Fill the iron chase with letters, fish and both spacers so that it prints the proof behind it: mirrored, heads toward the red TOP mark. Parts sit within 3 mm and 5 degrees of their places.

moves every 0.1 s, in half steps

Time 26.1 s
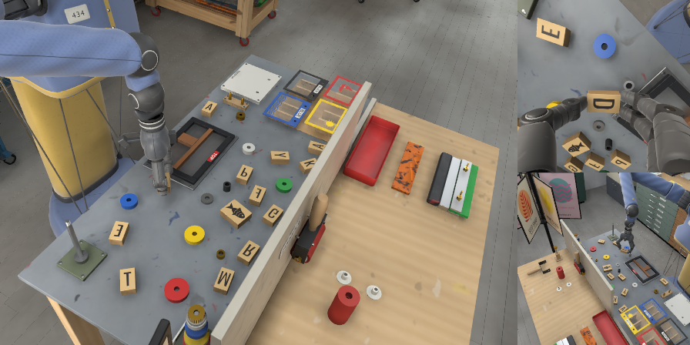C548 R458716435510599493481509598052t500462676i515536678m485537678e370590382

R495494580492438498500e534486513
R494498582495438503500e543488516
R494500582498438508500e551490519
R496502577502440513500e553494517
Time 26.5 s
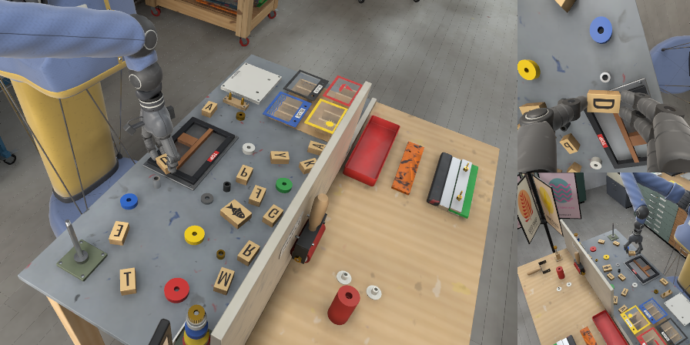C548 R457715453512599493438513577052t500462676i515536678m485537678e382586387

R496508568504446514500e551500517
R498514556504458514500
R499518542506468513500
R498518527505480510500
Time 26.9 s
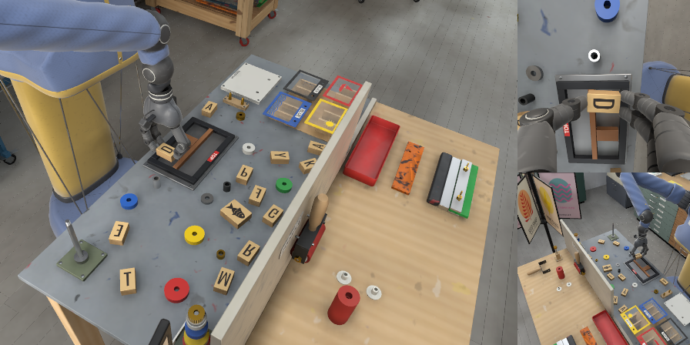C548 R457719465503600499414503552052t500462676i515536678m485537678e394586391

R497514516503490505500
R499506508
hold
R499498502500500500500
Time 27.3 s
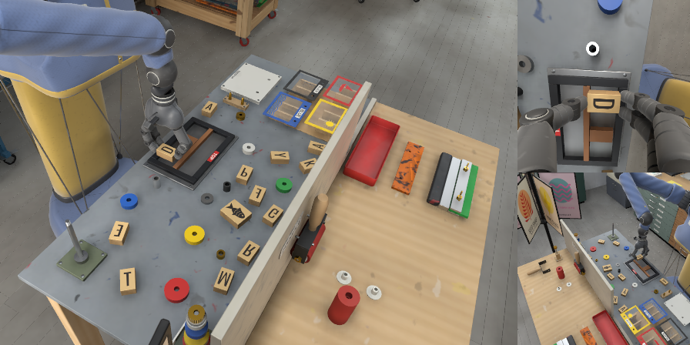C548 R457721467501600500412500547052t500462676i515536678m485537678e397587392

hold
hold
R499502504
R499506504500502500500
R499512504
